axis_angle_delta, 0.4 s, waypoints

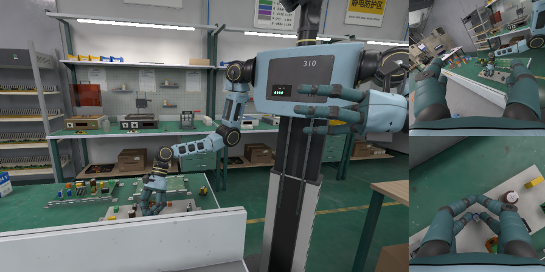R 471 -357 45, 50 18 -85, 34 -94 0, 0, tips 19 -6 130, 19 7 130, -19 13 131, -19 -15 131. L 404 100 453, 6 -100 -7, -90 -2 -43, 112, tips 19 66 131, 19 -66 131, -19 -66 131, -19 66 131. Base. Camera 826 175 500, -76 -60 -25, -62 78 2

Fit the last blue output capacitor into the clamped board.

right position: 0.0 0.0 0.6; rotation: 0.10 0.22 -0.97 0.2; thumb: 0.0 0.2 -0.1; index: 0.0 -0.3 -0.2; middle: 0.0 -0.5 -0.2; ring: 0.0 0.5 -0.2
left position: 0.0 0.0 0.0
base: 0.1 0.0 -0.1
